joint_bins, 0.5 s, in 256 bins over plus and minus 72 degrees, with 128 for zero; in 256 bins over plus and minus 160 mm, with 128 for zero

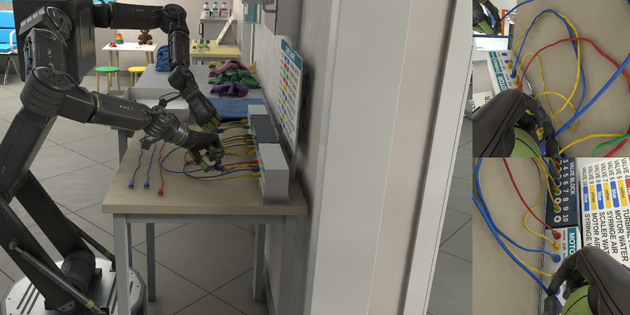R joints 33 70 -63 108 17 -22 6, 506 -323 67, 58 -29 -76, 55 83 10, 0, tips 18 36 106, 19 54 108, 7 44 67, -10 42 59, -21 40 54. L joints 90 18 -124 101 25 -41 25, 511 4 70, 63 24 -74, -13 97 21, 0, tips 18 -37 106, 20 -55 108, 7 -45 63, -10 -43 56, -22 -42 51. Torso joints 465. Base. Camera 467 -1667 597, 6 94 -34, 100 -5 3

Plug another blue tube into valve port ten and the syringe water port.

191 127 58 112 181 159 87 0 128 127 128 128 128 128 128 129 126 128 129 126 128 129 127 129 117 131 112 146 138 110 0 128 129 129 127 126 128 128 129 129 128 128 129 129 128 129 126 128 128 128
